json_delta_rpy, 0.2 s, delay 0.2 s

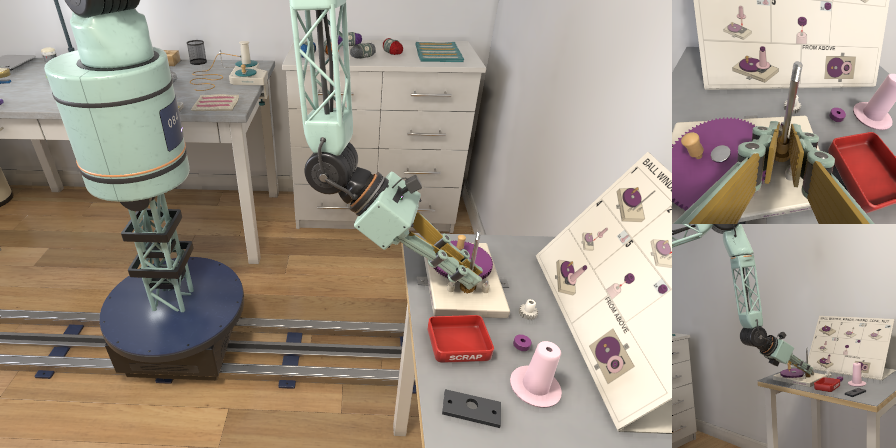R 865 -481 842, 80 -21 -57, -25 -97 0, 15. Camera 646 -1202 1457, -4 82 -58, 100 5 0

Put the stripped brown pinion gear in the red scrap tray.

{"arm": {"position": {"x": -0.1, "y": -0.3, "z": 10.1}, "grip": 0.00}}
